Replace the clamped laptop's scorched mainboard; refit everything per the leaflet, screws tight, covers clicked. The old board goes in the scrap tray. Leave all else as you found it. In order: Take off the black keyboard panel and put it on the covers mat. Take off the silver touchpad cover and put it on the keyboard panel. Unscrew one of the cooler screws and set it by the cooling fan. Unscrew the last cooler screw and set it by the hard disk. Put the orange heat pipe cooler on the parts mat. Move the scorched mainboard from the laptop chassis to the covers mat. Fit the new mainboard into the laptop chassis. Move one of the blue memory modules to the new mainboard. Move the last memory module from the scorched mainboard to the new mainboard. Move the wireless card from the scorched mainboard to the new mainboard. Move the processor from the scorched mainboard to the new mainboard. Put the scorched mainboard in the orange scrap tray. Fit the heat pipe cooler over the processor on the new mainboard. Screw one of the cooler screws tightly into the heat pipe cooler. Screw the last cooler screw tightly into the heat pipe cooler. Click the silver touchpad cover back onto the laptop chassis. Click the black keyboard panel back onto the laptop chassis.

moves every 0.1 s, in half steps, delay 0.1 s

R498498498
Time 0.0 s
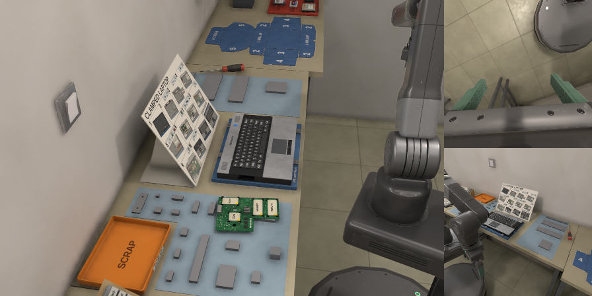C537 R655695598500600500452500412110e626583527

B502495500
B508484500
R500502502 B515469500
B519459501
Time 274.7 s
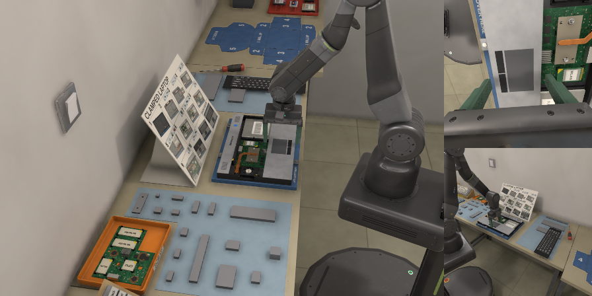C537 R545721557500600500401500514092e584584527

R496490590500464500500
R496496600500460500500
R496500604500458500500
R496500606500458500500
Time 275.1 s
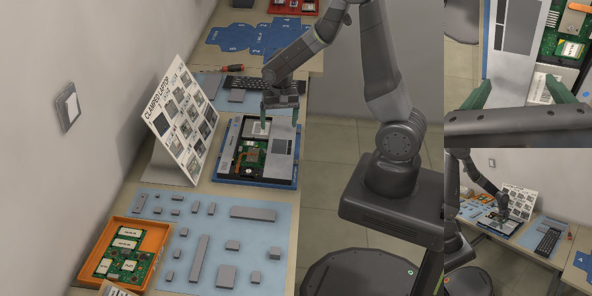C537 R544719577500600500401500486096e583586536

R496500606502456500500
R496498604502456500500
R496498604502458500500
R494498604502458500500
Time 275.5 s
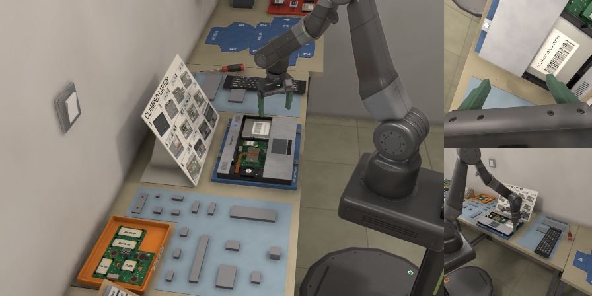C537 R543719603500600499412500452096e579593552

R494500604502456500500
R496500604500456500500
R496498604500458500500
R496498602502458500500
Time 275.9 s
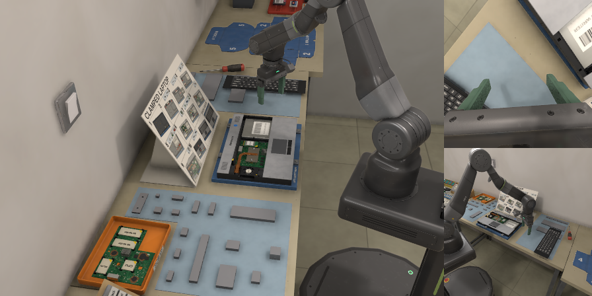C537 R542720623500600499429499429096e576598562

R496498602502458500500
R496500602502458500500
R494500604502456500500
R494502602502458500500
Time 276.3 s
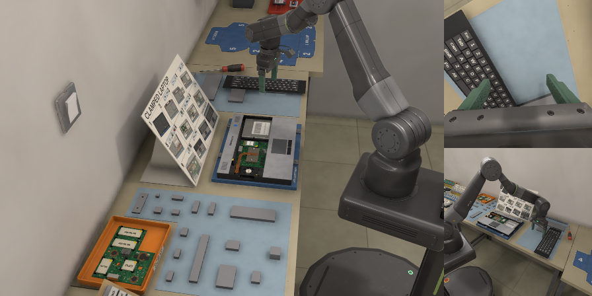C537 R541720646500600500455500411096e574608575

R496512592500462500500
R498522576500468502500
R498528548502478502500
R498528522502490500500
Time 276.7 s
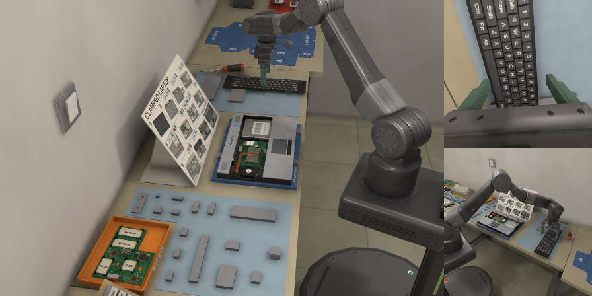C537 R540723665500600499480499402096e572622588

R500516506
hold
hold
hold
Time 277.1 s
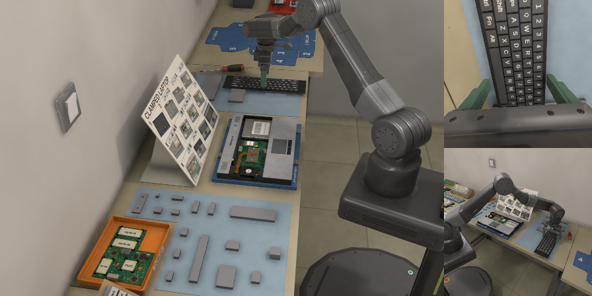C537 R539726667500600500483500402096e571626590

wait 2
R500498496
hold
R500496496
hold
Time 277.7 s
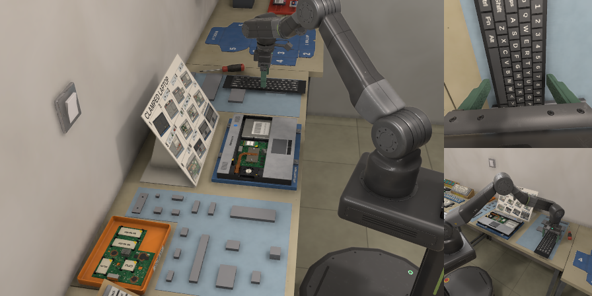C537 R539727667500600500483500402096e571626590

hold
hold
R500506498
R500514498
R500518498
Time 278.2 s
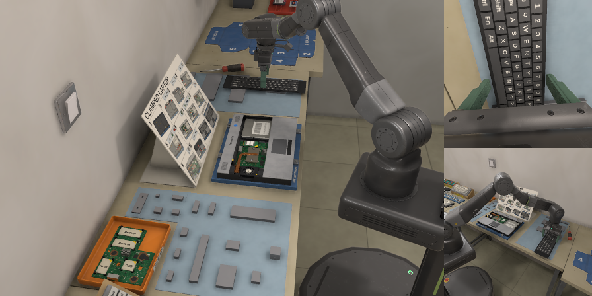C537 R539727667500600500483500402096e571626590

R500516498
hold
R502500496
hold
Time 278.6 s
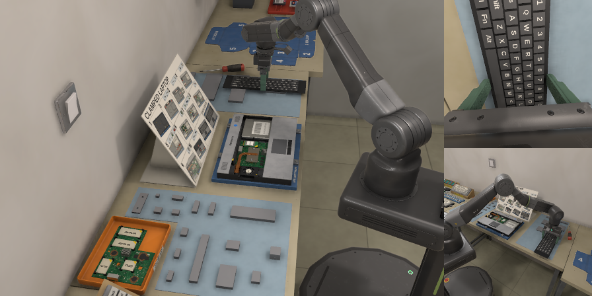C537 R539730667500600500483500402096e570628591

R500498498500498500460
R500498498500500500460
R500498498500500500460
hold
R502498498500500500460
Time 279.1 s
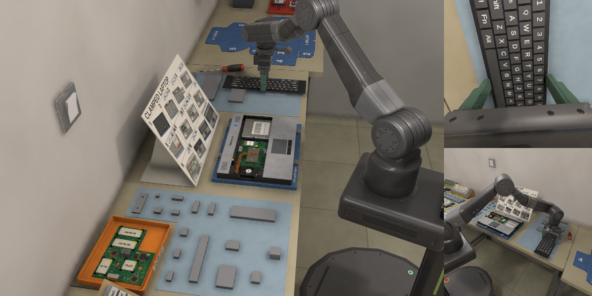C537 R539730667500600500483500401087e570628591

R502498498500500500490
R500498498500500500490
R500498498500500500490
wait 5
R500482498
R500464494500502500500
R498444478500508500500
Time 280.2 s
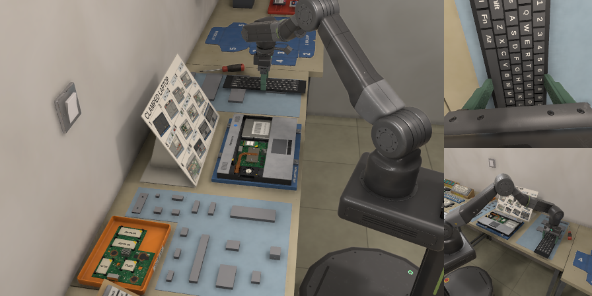C537 R539729667500600500483500401087e571627591

R494436456500518500500
R488452426502530500500
R486478402500538500500
R484494392500542500500
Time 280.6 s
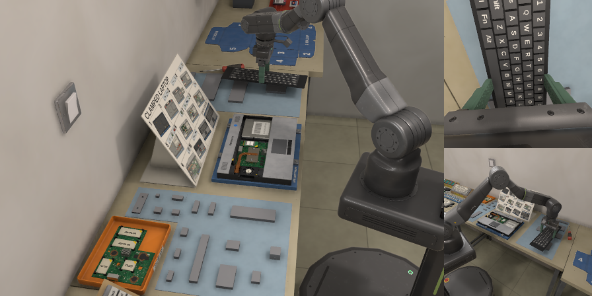C537 R538719658500600500470500405087e572617583

R484496392500544500500
R484498392498544500500
R484498392498544500500
R484498392500544500500
